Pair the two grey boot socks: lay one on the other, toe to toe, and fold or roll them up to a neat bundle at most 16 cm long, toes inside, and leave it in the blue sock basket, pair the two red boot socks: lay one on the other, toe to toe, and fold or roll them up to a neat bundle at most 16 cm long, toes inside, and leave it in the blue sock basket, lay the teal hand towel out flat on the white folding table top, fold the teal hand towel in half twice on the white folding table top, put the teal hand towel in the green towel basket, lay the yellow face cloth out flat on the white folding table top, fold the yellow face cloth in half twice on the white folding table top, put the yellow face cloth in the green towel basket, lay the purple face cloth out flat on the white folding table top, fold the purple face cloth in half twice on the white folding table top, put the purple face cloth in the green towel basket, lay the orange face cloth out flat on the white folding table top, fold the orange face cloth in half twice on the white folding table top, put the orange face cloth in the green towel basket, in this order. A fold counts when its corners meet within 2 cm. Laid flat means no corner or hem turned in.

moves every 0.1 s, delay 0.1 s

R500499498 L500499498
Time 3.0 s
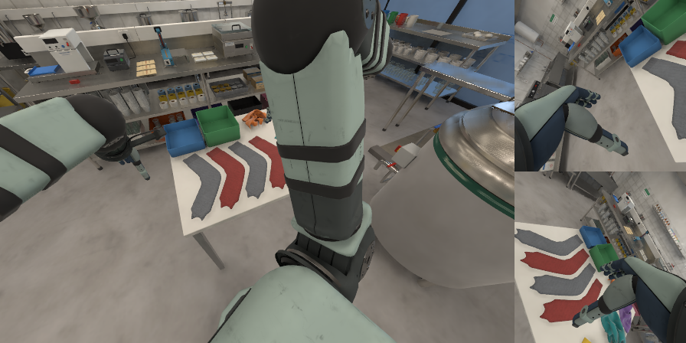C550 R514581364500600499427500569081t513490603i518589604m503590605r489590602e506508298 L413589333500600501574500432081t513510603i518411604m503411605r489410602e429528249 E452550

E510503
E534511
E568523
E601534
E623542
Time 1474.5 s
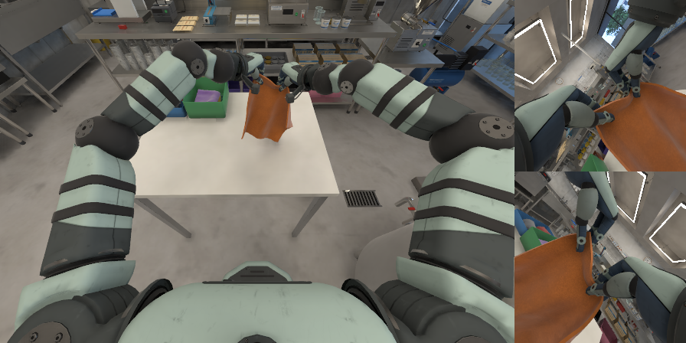C556 R518584397478586545462449578000t516532607i519546607m503541607r489538602e582554301 L497577397525587543455550426000t518466606i513454606m503459605r489462602e425561311 E500556

hold
hold
hold
hold
hold
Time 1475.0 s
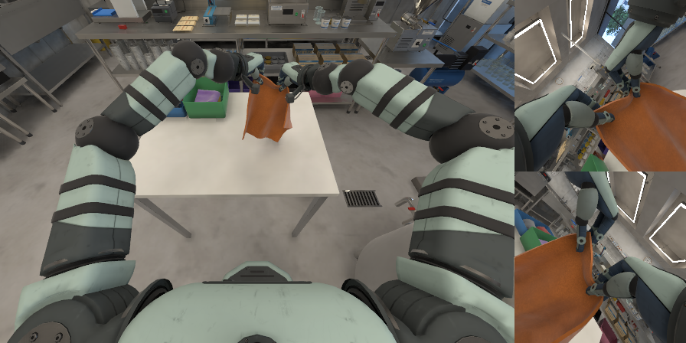C556 R518584397478586545462449578000t516532607i519546607m503541607r489538602e582554301 L497577397525587543455550426000t518466606i513454606m503459605r489462602e425561311 E500556

hold
hold
hold
hold
hold
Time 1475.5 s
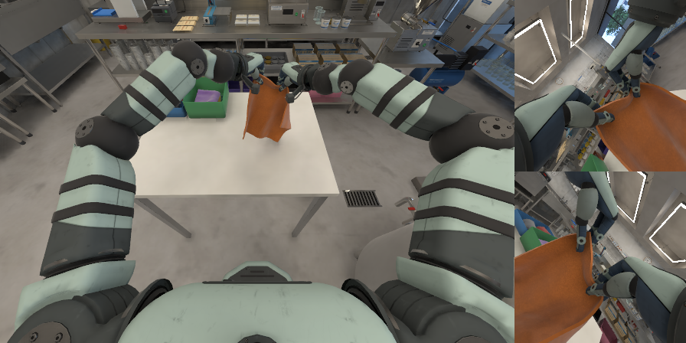C556 R518584397478586545462449578000t516532607i519546607m503541607r489538602e582554301 L497577397525587543455550426000t518466606i513454606m503459605r489462602e425561311 E500556

hold
hold
hold
hold
hold
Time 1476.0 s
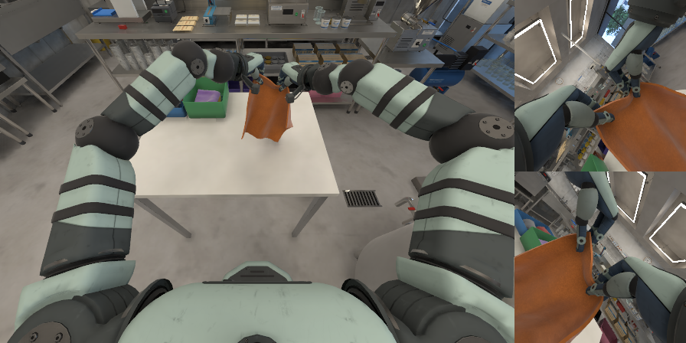C556 R518584397478586545462449578000t516532607i519546607m503541607r489538602e582554301 L497577397525587543455550426000t518466606i513454606m503459605r489462602e425561311 E500556

hold
hold
hold
hold
hold
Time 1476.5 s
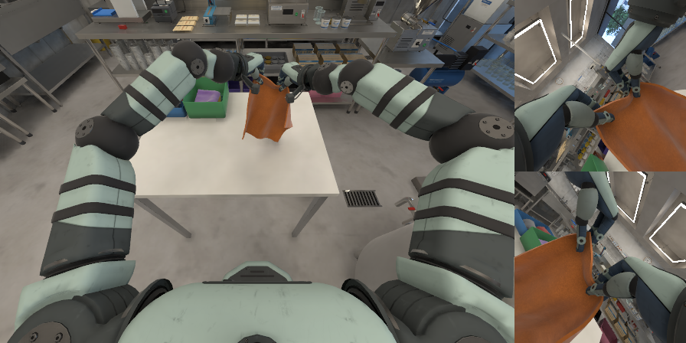C556 R518584397478586545462449578000t516532607i519546607m503541607r489538602e582554301 L497577397525587543455550426000t518466606i513454606m503459605r489462602e425561311 E500556

hold
hold
hold
hold
hold
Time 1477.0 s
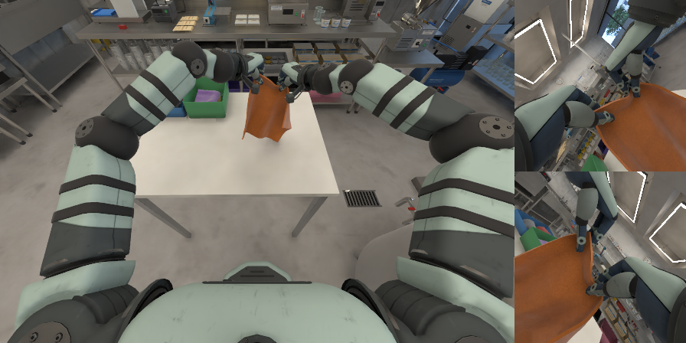C556 R518584397478586545462449578000t516532607i519546607m503541607r489538602e582554301 L497577397525587543455550426000t518466606i513454606m503459605r489462602e425561311 E500556

hold
hold
hold
hold
hold
